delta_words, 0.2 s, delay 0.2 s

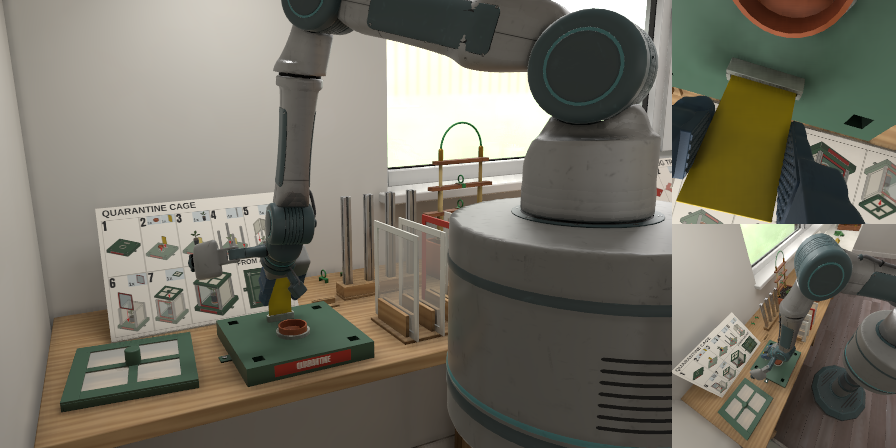R -156 389 1098, -27 75 60, -91 -1 -41, 50. Base. Camera 477, -1 21 98, 100 3 0

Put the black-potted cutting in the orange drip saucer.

R left 1 open 11 B500500500
